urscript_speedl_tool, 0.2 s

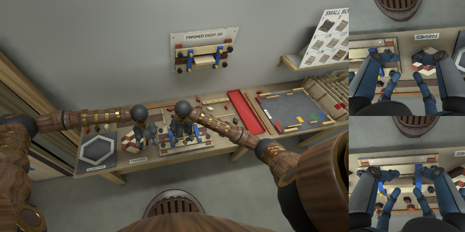R 40 823 399, 0 100 0, -79 0 61, 60, tips 0 -40 179, 40 0 179, 0 40 179, -40 0 179. L -159 823 373, 0 100 0, -61 0 -79, 59, tips 0 40 178, 39 0 179, 0 -39 179, -39 0 179. Base. Camera 974, 0 83 55, 100 0 0

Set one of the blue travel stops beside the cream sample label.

speedl(in_tool([-0.002, 0.000, 0.001, 0.00, 0.00, 0.00]), a=5) # right
rq_move(177) # right
set_thumb([0.000, 0.000, 0.000]) # right
set_index([0.000, 0.000, 0.000]) # right
set_middle([0.000, 0.000, 0.000]) # right
set_ring([0.000, 0.000, 0.000]) # right
speedl(in_tool([0.000, -0.002, 0.001, 0.00, 0.00, 0.00]), a=5) # left
rq_move(177) # left
set_thumb([0.000, 0.000, 0.000]) # left
set_index([0.000, 0.000, 0.000]) # left
set_middle([0.000, 0.000, 0.000]) # left
set_ring([0.000, 0.000, 0.000]) # left
set_base([0.093, -0.273, 0.12])
